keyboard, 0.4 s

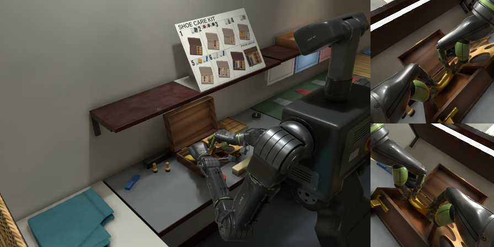R 68 851 1292, -57 78 26, -71 -62 33, 2, tips 15 35 124, 24 50 126, 6 52 125, -10 42 59, -22 42 52. L 10 854 1241, -15 79 60, 21 62 -76, 1, tips 15 -35 125, 23 -50 125, 7 -52 125, -10 -42 58, -22 -42 53. Base. Camera 913, -3 48 88, 100 6 0

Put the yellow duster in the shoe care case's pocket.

R> d9 r2 s6 z24 thumb 0 -7 1 index 0 9 0 middle 0 8 0 ring 0 -1 4 little 0 -1 4 L> d4 r2 s9 z25 thumb 0 13 2 index 0 -12 0 middle 0 -10 1 ring 0 0 3 little 0 1 3
